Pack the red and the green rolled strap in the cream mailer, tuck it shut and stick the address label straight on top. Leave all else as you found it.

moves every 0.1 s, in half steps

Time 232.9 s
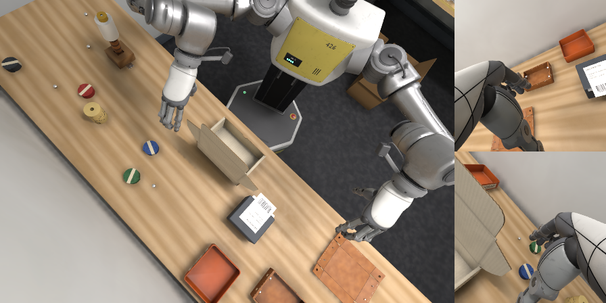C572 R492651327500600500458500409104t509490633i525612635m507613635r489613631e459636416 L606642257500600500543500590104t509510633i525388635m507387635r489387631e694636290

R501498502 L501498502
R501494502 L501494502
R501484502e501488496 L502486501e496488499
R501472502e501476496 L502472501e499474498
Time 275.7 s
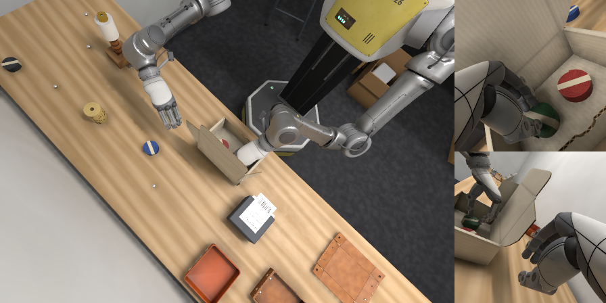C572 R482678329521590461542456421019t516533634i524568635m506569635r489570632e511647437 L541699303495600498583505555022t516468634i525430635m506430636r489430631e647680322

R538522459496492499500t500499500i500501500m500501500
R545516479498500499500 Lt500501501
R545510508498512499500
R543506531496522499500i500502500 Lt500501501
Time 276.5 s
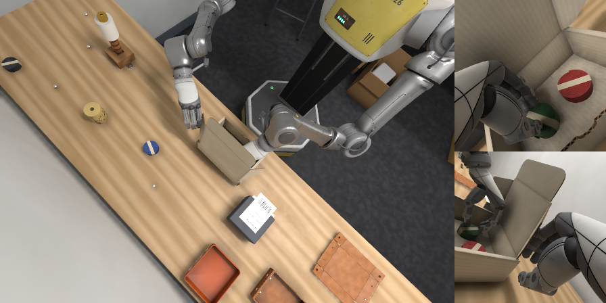C572 R501682332509587452517451414022t515532634i525570635m506570635r489570632e518663457 L541700303496600498583504555022t516468634i525430635m506430636r489430631e647680321

R554500498492536498500e557572526
R551502487490538499500
R546502475492538500500
R540502469494536500500
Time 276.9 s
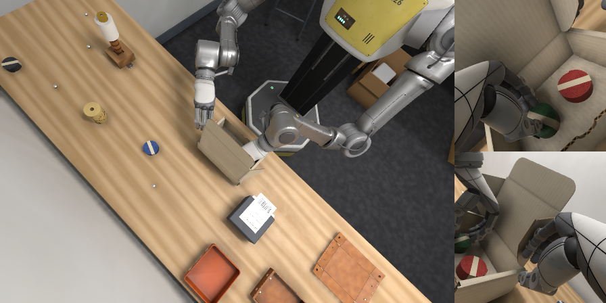C572 R510681330496584446494446416022t515532634i525569635m506570635r489570632e533679458 L541699303496600498583504555021t516468635i525430635m506430636r489430631e647680321

R527502468494528500500
R513502477496520501500
R491496502501506502500i501502501 Lt499503501
R473490524504496499500
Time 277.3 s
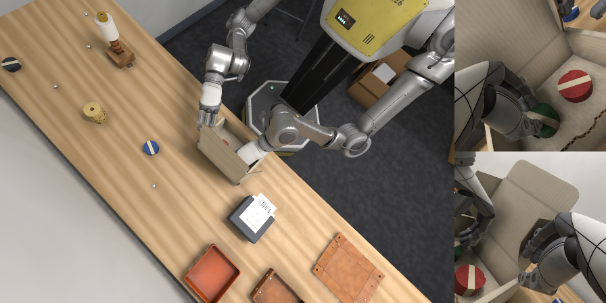C572 R511681328490583445485445418022t515532634i525570636m506570635r489570632e543688452 L541699303496600498583504555021t516467635i525430635m506430636r489430631e647680321

R454480531505490489500
R446470524502490478500i500501500 Lt499504500
R445466512498494468500i499500500
R446466502497496464500 L504526499
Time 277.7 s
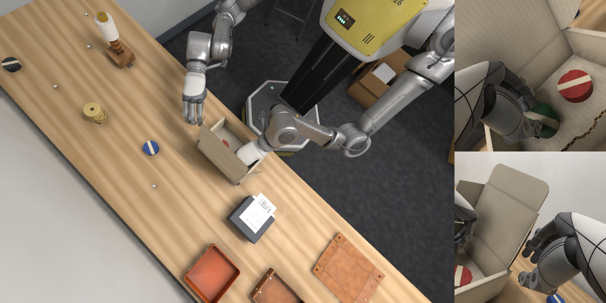C572 R501675332508583445480447417022t515532634i525571636m506570635r489570632e531677457 L541700303496600498583504555022t516468634i525430635m506430636r489430631e647680321

R450466495496496462500 L506504502
R453462491496498462500 L506478502e502494492
R474456481498498470500i500499499 L505438504t499504502e492482483
R497446472498498479500 L511402507499500504500t500500501e483472479
